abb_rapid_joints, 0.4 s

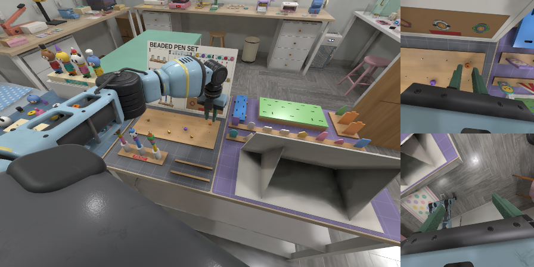R joints 25 116 19 103 120 -99 20, 389 -467 352, 0 0 -100, 0 -100 0, 110. L joints 107 25 -88 51 84 -84 32, 658 259 41, -1 1 -100, 10 -99 -1, 23. Torso joints 402. Base. Head 30 48. Camera 184 39 514, 58 33 -74, 50 -87 0
T_ROB_R: MoveAbsJ [25.2,116.0,19.2,102.9,119.5,-99.1,20.2], vmax, fine, tool0;
T_ROB_R: g_MoveTo 110.0;
T_ROB_L: MoveAbsJ [107.1,25.0,-87.5,51.2,84.1,-83.7,32.1], vmax, fine, tool0;
T_ROB_L: g_MoveTo 23.0;
Set_torso [401.7];
Set_base [0.0,0.0,0.0];
Set_head [29.9,48.1];

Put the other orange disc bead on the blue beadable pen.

T_ROB_R: MoveAbsJ [25.1,116.0,19.2,102.9,119.5,-99.1,20.2], vmax, fine, tool0;
T_ROB_L: MoveAbsJ [106.4,24.8,-87.5,50.9,83.7,-83.1,32.2], vmax, fine, tool0;
Set_base [0.0,0.1,0.0];
Set_head [29.7,48.1];
